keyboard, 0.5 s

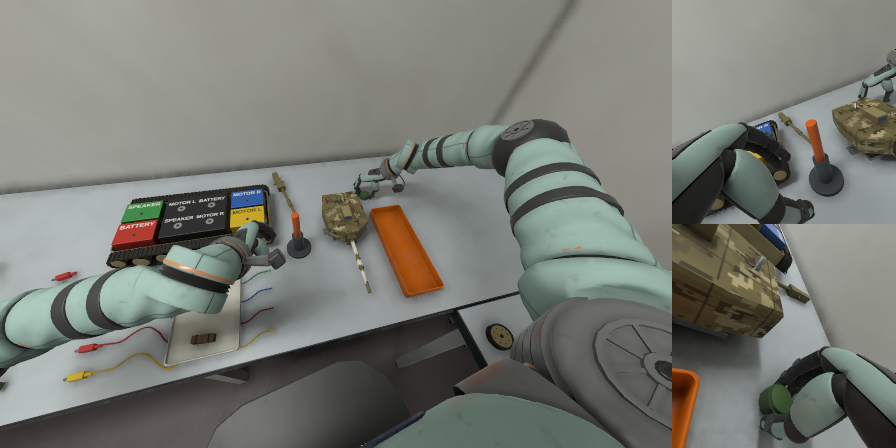R 131 530 543, 0 100 0, -91 0 41, 25, tips 12 20 104, 18 59 105, 3 57 105. L -102 396 243, 39 89 24, 38 7 -92, 46, tips 12 -10 104, 18 -69 105, 3 -69 105. Base. Head -22 43. Camera 1322, 5 79 61, 100 -6 0

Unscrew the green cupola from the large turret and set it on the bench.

R> z17 thumb 1 -14 1 index -1 13 1 middle 0 10 1 L> x1
